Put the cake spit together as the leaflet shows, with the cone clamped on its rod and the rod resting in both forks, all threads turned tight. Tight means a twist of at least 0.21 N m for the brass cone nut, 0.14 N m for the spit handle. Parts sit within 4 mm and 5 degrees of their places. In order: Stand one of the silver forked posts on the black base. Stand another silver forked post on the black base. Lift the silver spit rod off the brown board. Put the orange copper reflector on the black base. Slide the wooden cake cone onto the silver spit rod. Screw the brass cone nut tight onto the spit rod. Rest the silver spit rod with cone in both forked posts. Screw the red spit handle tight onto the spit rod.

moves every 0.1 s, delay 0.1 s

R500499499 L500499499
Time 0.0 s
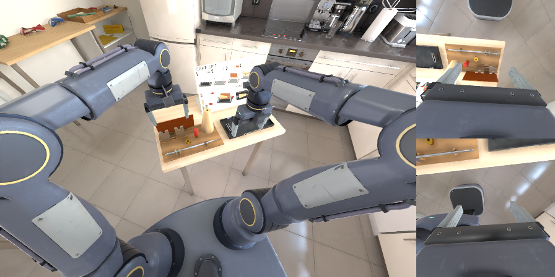C554 R541618341500600500595500533110e569538271 L466606345500600500405500467110e437542273

B502497500
B507489500
L500500499 B514478501
B521467502
B527458502
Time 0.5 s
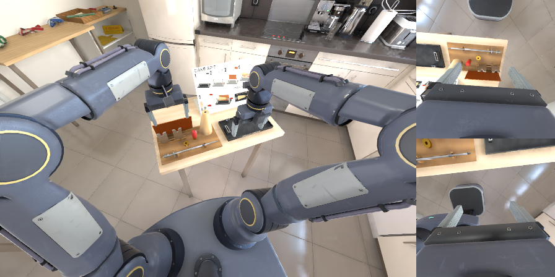C554 R541618342500600500595500533110e570538272 L467606346500600500405500467110e438542274

B531451502
B534447502
R500500499 B536445503
B535446502
B534448502
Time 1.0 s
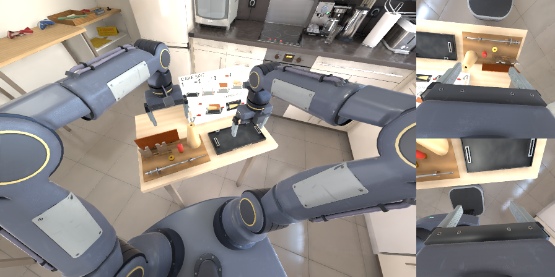C555 R541618341500600500595500533110e569538271 L466606345500600500405500467110e437542273

B530452502
B525460502
B519470501
B512481501
B505492501
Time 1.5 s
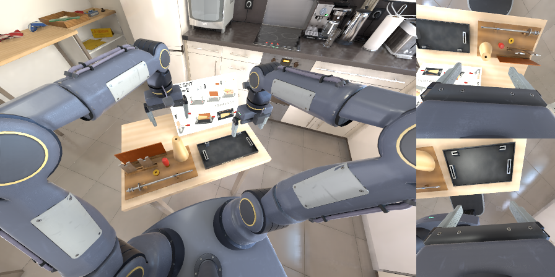C555 R540618341500600500595500533110e569538270 L466606345500600500405500467110e436541272

hold
hold
hold
hold
hold
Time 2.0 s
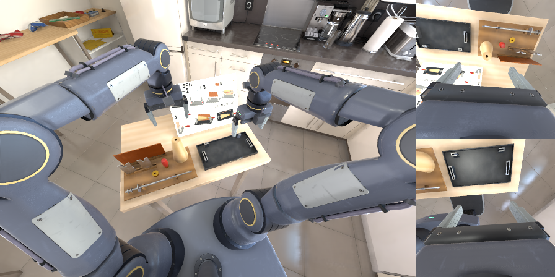C554 R541618341500600500595500533110e569538271 L466606345500600500405500467110e437542273

hold
hold
R489501498500496500460 L495505497501504499460
R476503498500491501460 L489512495501509498460
R461505497501486502460 L481520493502514497460
R452506497501482502500 L478525492503517497460
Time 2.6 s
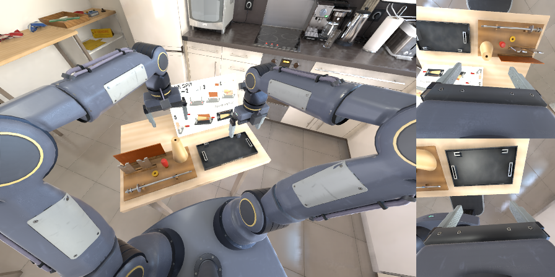C554 R534619341499600500591501540110e569538275 L464609344502600501403502475098e433541271

R448507496501481502500 L476527491503519496460
R446507497500480503460 L476529491503520496460
R446507497500480503460 L476528491503519496469
R446507497501480503460 L476527491504519496500
R447507496501480503500 L474525490504519497500
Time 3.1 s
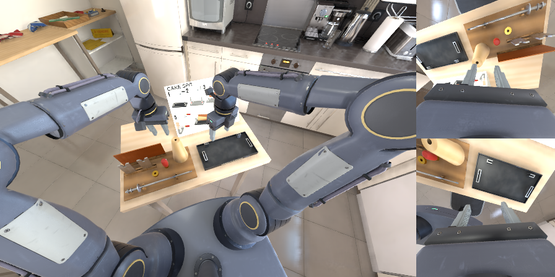C554 R508623340495600499572504569070e563539291 L452624341509599504401509509030e423542266

R447507496501480503500 L472523490504520497500
R448507496501480503500 L471519489504520497500
R448507497501480503500 L469516488505519497500
R447507497501480503500 L467512487506519498500
R447507496500480503500 L466509487506519498500
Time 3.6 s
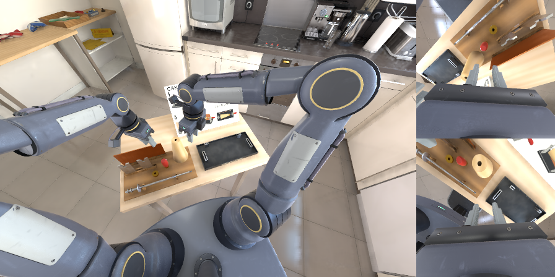C554 R480627339491600498542505591031e549543307 L436635335517598508411512544031e414543260

R448507496500481503500 L466508488507519498500
R448507497501481503500 L466509488507519498500
R447508496501480503500 L465509487507519498500
R450509496501480503500 L466508487506519498500
R452513494501481503500 L467508487506519498500
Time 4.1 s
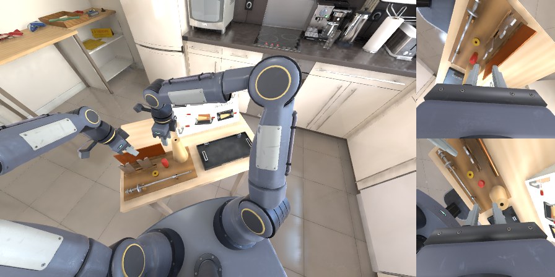C554 R452631338488599495507506600031e529551320 L418640329525596512431509572031e406545254

R454517492502481503500 L467508487506519498500
R456523488502481504500 L466509487506519498500
R461528487502482504500 L467510488506518498500
R469535488501486503500 L475516490506516498500
R476538491501490502500 L484522493505513499500
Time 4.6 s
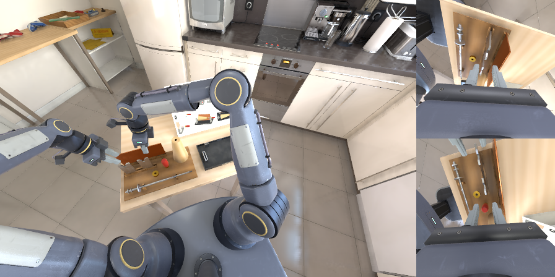C554 R430643333485599493474503597031e511563326 L401645324533594513458502591031e399549252

R487530495501495502500 L496524497503508500500
R496517497e493511506 L503521500501504500500
R501506498 L505513501
R501501500
R501499500500500500500
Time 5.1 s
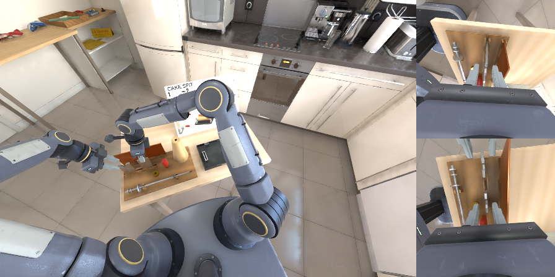C555 R425654331484598493468502595031e507568328 L399655323536593513468499595031e395553255

hold
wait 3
L502498499
R502498499
hold
hold
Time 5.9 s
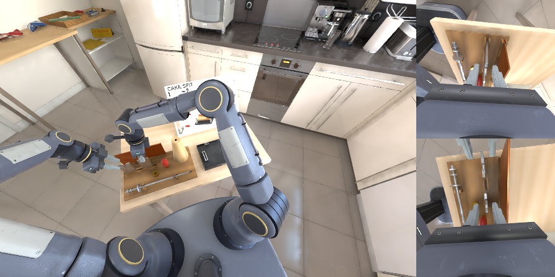C554 R425654331484598493468502595031e507567328 L399655323535593513468499595031e395553255

hold
R501508500 L504507501
R501517501 L507515503499500500500
R499526500 L511524504
R497528499 L512527504
R497526497 L511524502
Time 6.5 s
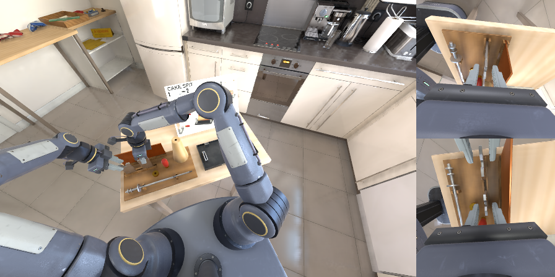C554 R424662332484598493468502595031e504572329 L402662324536593512468501595031e392557260

R498519498 L508517501
R500510498 L505509501
R501503499
hold
R501499500500500500470 L501498499500500500470
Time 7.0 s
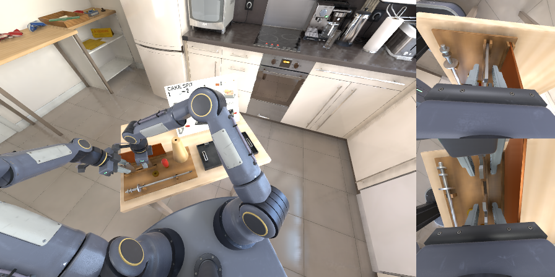C554 R423669331484598493468502595031e502574330 L405669325536593512468500595031e391559263

hold
hold
hold
hold
hold
hold
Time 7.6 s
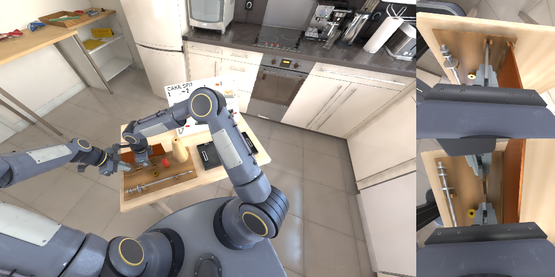C554 R423669331484598493468502595006e502574330 L405669325536593512468500595006e391559263

hold
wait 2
R501492499 L501492499
R501484499 L501484500
R501473499 L501473500
R501467499 L501467499
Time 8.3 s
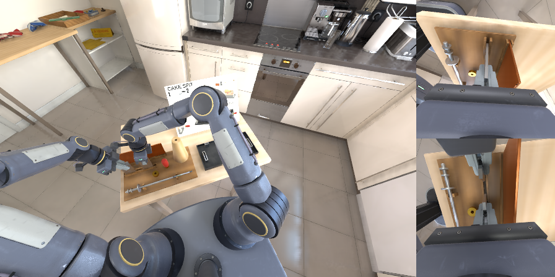C555 R423663331484598493468502595006e503572329 L405663325536593512468501595006e393556260

R501470500 L501470499
R501477500 L501478500
R501488500 L501489500
hold
hold
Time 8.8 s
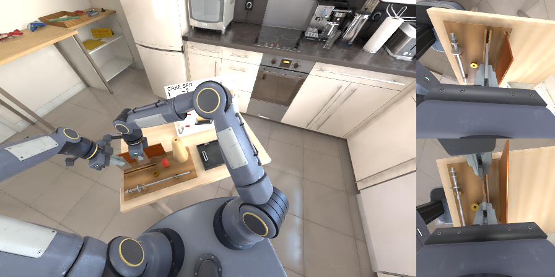C554 R423654331484598493468502595006e505568327 L405654325536593512468501595006e396552256

R503490499500501500500
R508482499500502500500 L501498500
R522479497500506499500 L501496499
R538483496500511499500 L502492499
R549488495499515498500 L509485500500497500500
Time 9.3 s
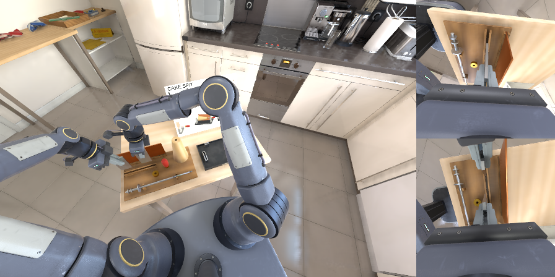C554 R431647330484599494476502597006e514560325 L405653325536593511468501595006e397552256

R554492495499516497500 L517479501499493501500
R557495495499517497500 L529482502498488501500
R555495496499517498500 L538491502498484502500
R556497500499518498500 L544496503498481502500
R555498504499517498500 L545496503498481502500
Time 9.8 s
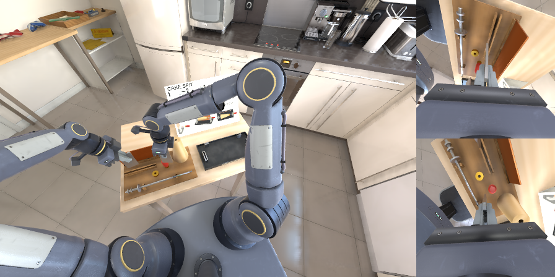C554 R459644329487599497507504600006e534548317 L420646326530594517447502585006e405545253

R554500510499517498500 L544497503497481501500
R554501516500517498500 L544497503497480501500
R552503520500517498500 L543497503497481502500
R551504521500517498500 L543496503498481502500
R552505523500517499500 L543497503498480502500
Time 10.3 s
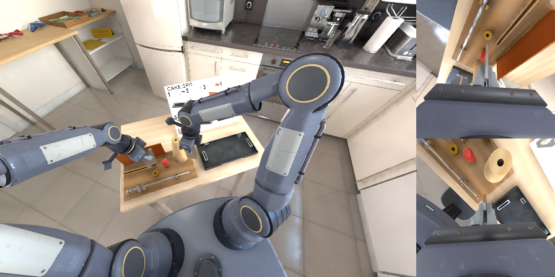C554 R486646337489599500537504593006e551543308 L442645328520596521422503563006e414541255

R553504523500517499500 L544497503498480501500
R553504523500517499500 L543498503497480501500
R551504522501517498500 L541499505498481501500
R552505523501518498500 L540500508499480501500
R551504522500517499500 L538502510499480501500
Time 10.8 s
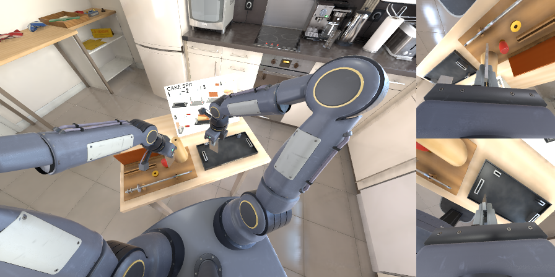C554 R513648349491600503564503577006e561542301 L463645331510597523405502532006e428539263

R552504523500517499500 L537504513500480501500
R552504523501517498500 L536506516501481501500
R552504523501517498500 L535508518501481500500
R550504522500517499500 L533509519502481500500
R550504521500517499500e510506507 L532509520502480500500
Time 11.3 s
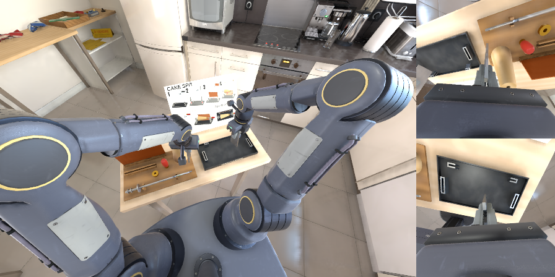C554 R540651361494600506584502554006e565543300 L482648339500597525400501498006e449542273

R551506521500517498500 L533510520502480501500
R544511519501515498500 L530513518502483501500
R536516516501512499500 L526518515502485500500
R520518508500507499500 L515521509501490500500
R508516502 L506520503501496500500
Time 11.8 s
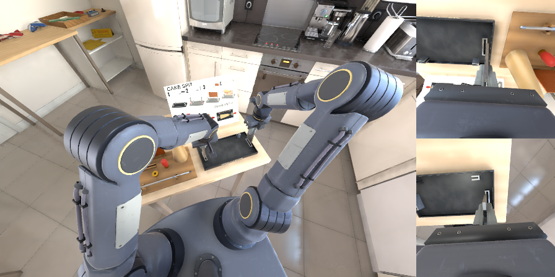C555 R561658369497600506595500532006e568547307 L496657348491596526405500469006e469550281

R500509500 L502512500
R499503499501500500500
L500499499500500500500
R500498498
L499499499
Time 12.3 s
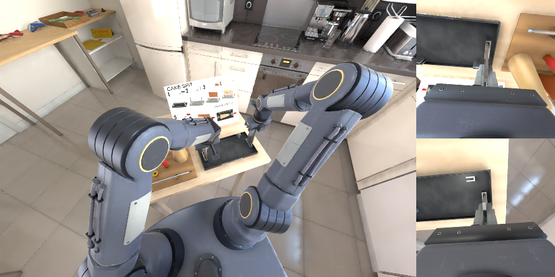C555 R561661369498600507595500532006e569548308 L497660348491596527405500468006e471552283

R498497497 L498498498
R497497495 L496498498500499500500
R497499496 L497500499
R498503498 L498503499
R499505499 L500506499
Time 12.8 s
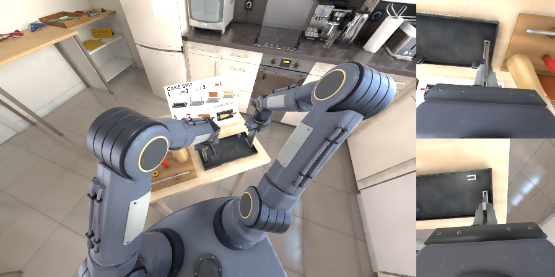C554 R560661369498600507595500532006e569548308 L496661348491596526405500467006e471552283

R500505499 L499506499
R499503500 L499503501
R499501501501500501500 L499501501
R500501499505500502500 L500501498504500501500
R501503495509500503500 L501504495509500503500
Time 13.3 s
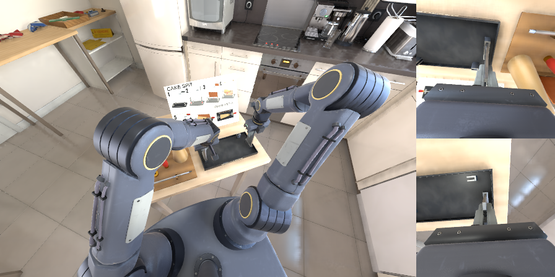C555 R561663369496599509595500532006e569549308 L496663348490596528405500467006e473553283

R501507495508500502500 L501507495508500503500
R500511496 L500511497
R499514498 L499513498501500500500
R499512498500500500500 L499512498
R500507498 L500507498
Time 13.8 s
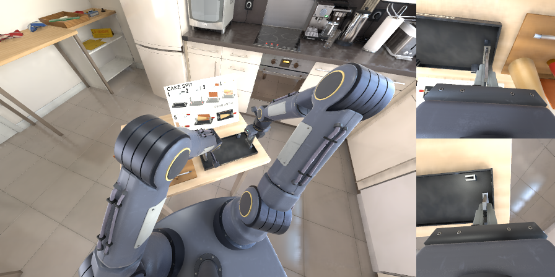C555 R561669368494598516595500532006e570550309 L496669347488593535405500468006e480555280

hold
hold
R500500499500500500524 L499501499500500500524
hold
hold
hold
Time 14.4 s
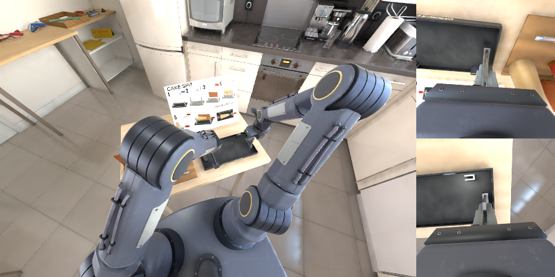C554 R561670368494598517595500532008e571550310 L496669347488593536405500468006e481555281

hold
hold
R499497498 L500497498
R500487497 L501488495
R500475495 L502477490
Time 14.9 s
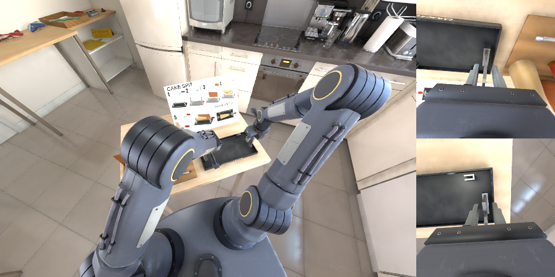C555 R561669367494598517595500532030e570549308 L496669347488593535405500467030e480554280

R498462492500499500500 L502464484500499499500
R492456491499497499500 L500457480499497498500
R478461492499493498500 L491462477499493496500
R463473494500489497500 L480472475498488494500
R451484495500486496500 L471481474498484493500
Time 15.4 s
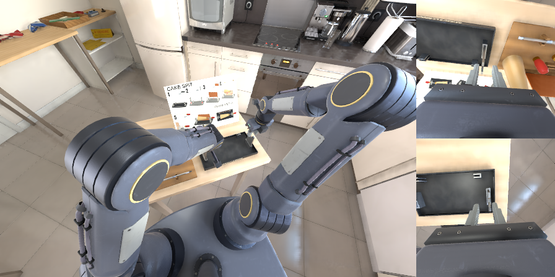C554 R555651365495599516592499538030e568542296 L494652338489594534408503461030e469543268

R446488496499484496500 L469485475498483492500
R443490496499483496500 L468487474498482492500
R444490496500484495500 L468488475497482492500
R442490495500484495500 L466489475497482492500
R443490495499484496500 L466491476497482492500
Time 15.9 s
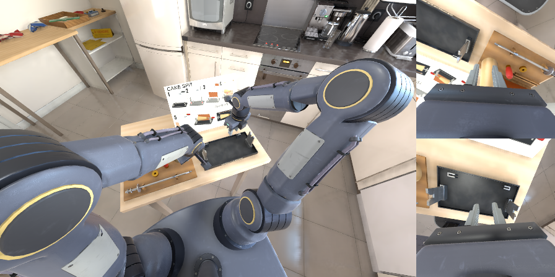C554 R527645363499599514577492563030e561542302 L479644326494596527426513434030e454536256

R442490496499483496500 L464494477497482492500
R444490496499483496500 L464498480497482493500
R444490496500484496500 L463502482496482494500
R443490496500483496500 L462505483496481494500
R443490495500483496500 L461508485496481494500
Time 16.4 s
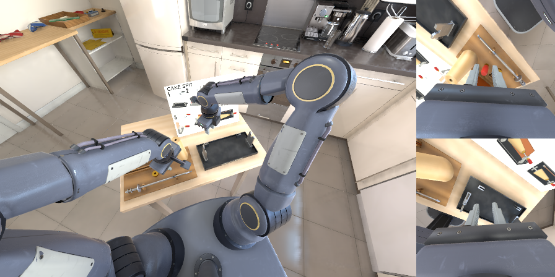C554 R498640362503599513554488583030e548545312 L460643315499598520453517413030e439534248

R444491495499484496500e466513521 L461510486496482495500
R445492493499484496500e464514519 L461511487495482495500
R445494490499484496500e461514515 L462511487495481495500
R445496486499483496500e458514511 L461511487495481495500
R445498483499483496500e456516509 L461512486495481495500
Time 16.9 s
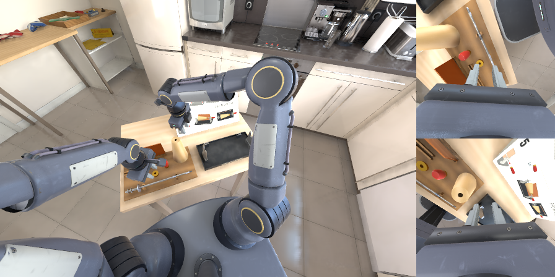C554 R469636358507599512527486595030e529552321 L440649309504599512487512402030e432535247

R446500481498483496500 L461511487496482495500
R448502480498484496500 L462511488496482495500
R448504480498484496500 L463512488496482495500
R447506480498484496500 L466515488496483495500
R448507481498484497500 L475522491496487496500
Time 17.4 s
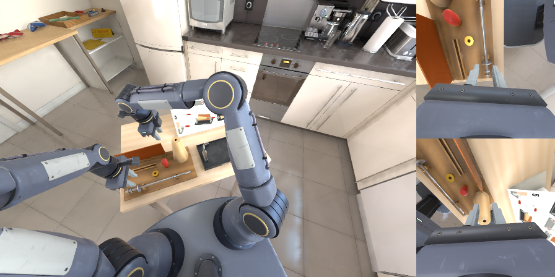C554 R441638349511599511496489599030e505563322 L420655303511599507520504402030e426537252

R448508480498484497500 L484531494497491498500
R453511483498485497500 L494531498499495499500
R460516485498487497500 L501525500500498500500
R477519492499492498500 L503512500
R491520497500496500500
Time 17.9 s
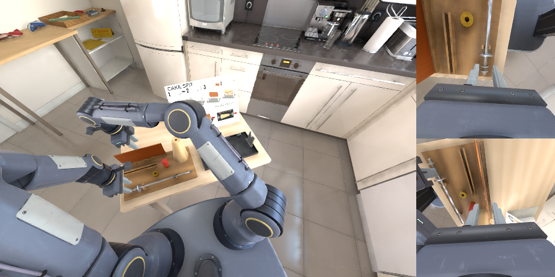C554 R416644341515598510470495595030e483579316 L414669301514599504532500405030e423542265

R500513501500499501500
L501499500
hold
hold
R503508501 L504509501
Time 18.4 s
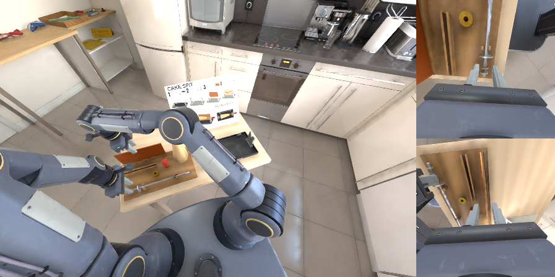C554 R415649341515598510468495595030e482580317 L414669301513599505532500405030e422542265

R505518502501499500500 L506519503
R506527504 L506527503
R505529503 L505527502
R505526503e502512510 L504519500
R505520502e502510509 L502509499
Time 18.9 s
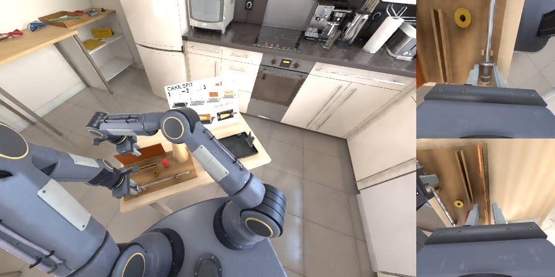C554 R417660342515598511468494594030e483584320 L416680302513599504532500405030e418549277

R503510501e501505504 L501501500500500501500
L501500499
hold
R501499499500500500470 L501499499500500500470
hold
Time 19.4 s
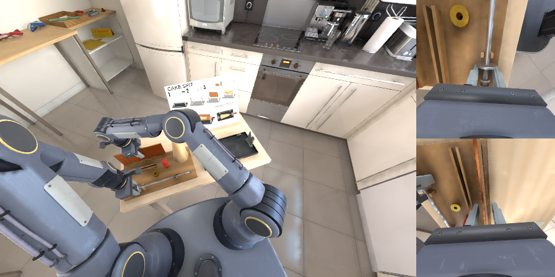C554 R418665343515598511468494594030e483585321 L416682302513599504532500405030e418549278

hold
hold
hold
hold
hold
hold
